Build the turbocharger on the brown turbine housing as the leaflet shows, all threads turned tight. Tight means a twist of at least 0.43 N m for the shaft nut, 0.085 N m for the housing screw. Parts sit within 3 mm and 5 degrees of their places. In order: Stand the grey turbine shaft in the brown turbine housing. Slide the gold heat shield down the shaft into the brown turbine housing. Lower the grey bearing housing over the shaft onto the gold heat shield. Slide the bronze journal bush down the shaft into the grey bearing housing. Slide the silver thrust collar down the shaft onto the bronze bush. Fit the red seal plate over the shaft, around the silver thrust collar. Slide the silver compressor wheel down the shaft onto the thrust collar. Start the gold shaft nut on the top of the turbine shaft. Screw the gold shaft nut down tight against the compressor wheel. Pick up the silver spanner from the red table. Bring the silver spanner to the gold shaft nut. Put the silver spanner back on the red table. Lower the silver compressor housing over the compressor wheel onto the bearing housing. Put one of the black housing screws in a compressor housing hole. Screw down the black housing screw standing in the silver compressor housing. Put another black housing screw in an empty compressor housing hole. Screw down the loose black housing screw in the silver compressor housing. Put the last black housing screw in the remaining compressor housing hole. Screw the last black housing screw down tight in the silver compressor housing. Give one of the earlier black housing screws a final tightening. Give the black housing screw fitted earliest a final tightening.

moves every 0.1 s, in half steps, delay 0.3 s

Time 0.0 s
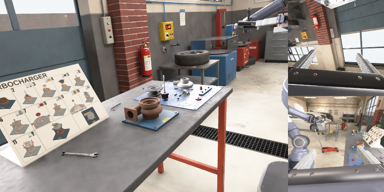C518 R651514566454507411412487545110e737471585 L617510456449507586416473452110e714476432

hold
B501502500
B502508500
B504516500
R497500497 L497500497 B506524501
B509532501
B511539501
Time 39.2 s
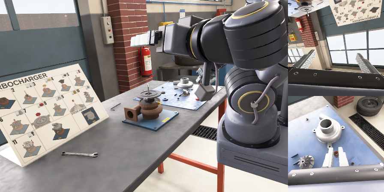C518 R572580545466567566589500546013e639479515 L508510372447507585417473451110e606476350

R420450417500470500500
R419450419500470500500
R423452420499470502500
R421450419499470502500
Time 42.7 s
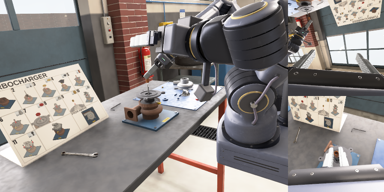C518 R499552467427567510513500599013e596485511 L508510372447507585417473451110e606476350

R503556499e470532514
R503552499e473532513
R502530501
R502510501
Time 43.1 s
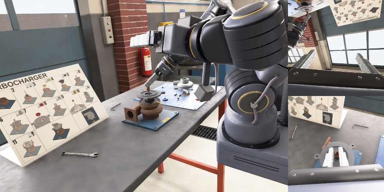C518 R499563467427567510513500599013e590489512 L508510372447507585417473451110e606476350

hold
hold
R502498501500500500510
R502498501500500500509
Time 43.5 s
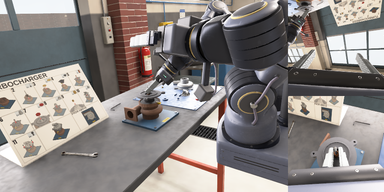C518 R499567467427567510513500599013e588492513 L508510372447507585417473451110e606476351

hold
hold
hold
hold
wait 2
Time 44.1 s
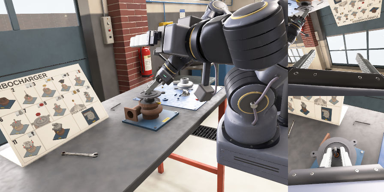C518 R499567467427567510513500599022e588492513 L508510372447507585417473451110e606476350

R502470501
R504438502499500502508
R510408508499502502500
R519406523500506500500
R540438549500514500500
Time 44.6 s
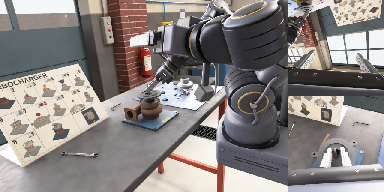C518 R499561467426567510513500599022e592489512 L508510372447507585417473451110e606476350

R560482575500522500500
R571522590500528500500e567482511
R571542590500528500500e554492512
R570550588500526500500e546496510
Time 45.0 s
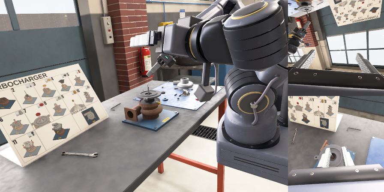C518 R506549476427567516522500598030e606480511 L508510372447507585417473451110e606476350

R570550588501526498500e544496510
R570550588501526498500
R570552588500526500500
R566558582500524500500
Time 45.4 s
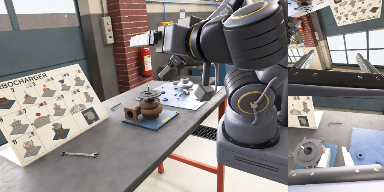C518 R520558494432567529540500592030e617479513 L508510372447507585417473451110e606476350

R562566576500524500500
R551580560500520500500
R536590543500514500500
R520586524
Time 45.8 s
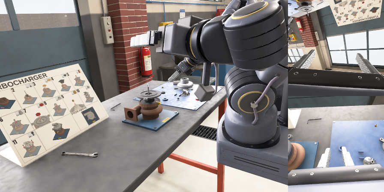C518 R533570512438567541555500583030e622481517 L508510372447507585417473451110e606476350

R510566508e467564547
R504536502e480544526
hold
hold
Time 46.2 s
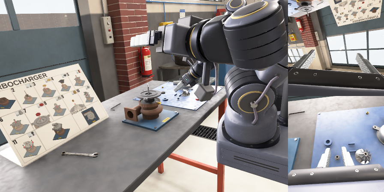C518 R538587518441567544560501580030e616493528 L508510372447507585417473451110e606476350

R501498498
R501498498500502500500
hold
R500506500
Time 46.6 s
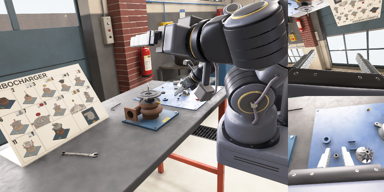C518 R538588518441567545560500580030e616495529 L508510372447507585417473451110e606476350

R500516500
R500524500
R499526497
R499520497
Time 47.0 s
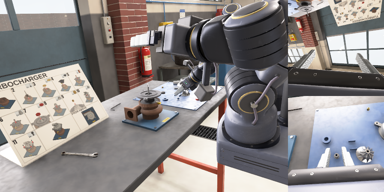C518 R538590518441567545561500579030e615497530 L508510372447507585417473451110e606476350

hold
hold
R503500499
R503500499500500500479
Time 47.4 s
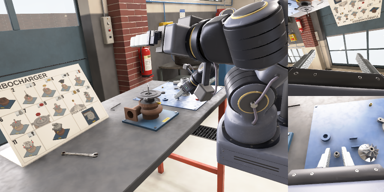C518 R538594517441567545561500579030e612501532 L508510372447507585417473451110e606476350

hold
R500498500
hold
hold
hold
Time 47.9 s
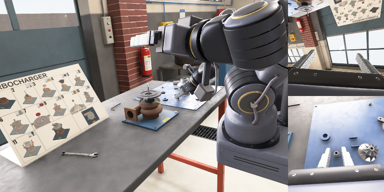C518 R538594517441567545561500579014e612501532 L508510372447507585417473451110e606476350

hold
R502500501500500500497
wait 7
R499500497
hold
hold
hold
R500474496500498500500
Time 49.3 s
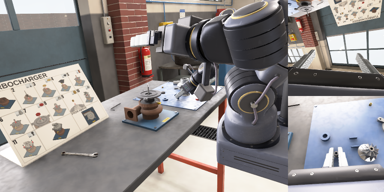C518 R538594517441567545561500579011e612501532 L508510372447507585417473451110e606476350

R494446489500496500500
R477426471500490500500
R462426451500486500500
R448424437500482500500
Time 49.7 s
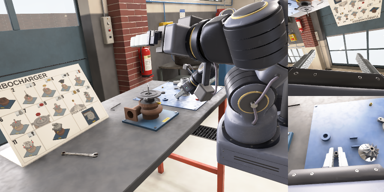C518 R538591517441567545561500580011e614496530 L508510372447507585417473451110e606476350

R446426432500480500500
R446428432500478500500
R447428430500478500500e493472469
R449430431500478500500e492480473
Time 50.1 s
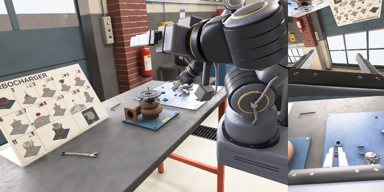C518 R530576507437567539552500585011e614485520 L508510372447507585417473451110e606476350

R449428431500480500500e490482476
R447428430499478502500
R447428430499478502500
R446428432500478500500
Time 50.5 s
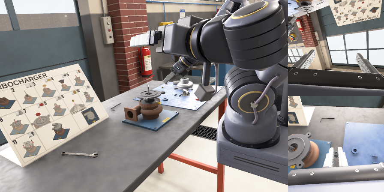C518 R519561493432567529539500592011e612480514 L508510372447507585417473451110e606476350

R449430431500480500500
R448436433500480500500
R453448437499480502500
R468486456499486502500
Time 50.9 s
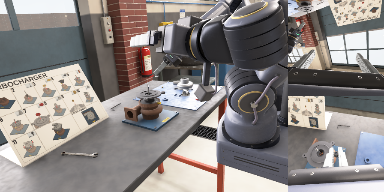C518 R507546478428567518524500597011e608479510 L508510372447507585417473451110e606476350

R487522479e472516505
R498528495500498500500
hold
R502500501
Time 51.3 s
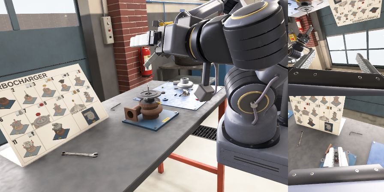C518 R499540467426567510513500599011e601481509 L508510372447507585417473451110e606476350

hold
R502502501
R502520501
R502540501
R502550501
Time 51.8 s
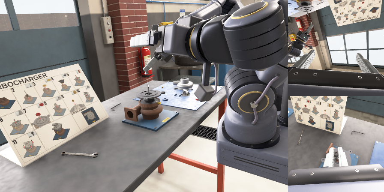C518 R499542467426567509513500599011e600481510 L508510372447507585417473451110e606476350

R502546501
R502540501
R502536501
R502542501
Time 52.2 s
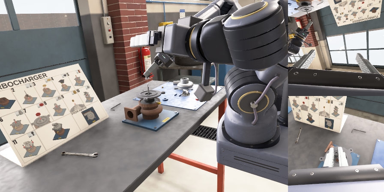C518 R499550467427567509513500599011e596484510 L508510372447507585417473451110e606476350

R502548501
R502552501
R503548499
R502530501
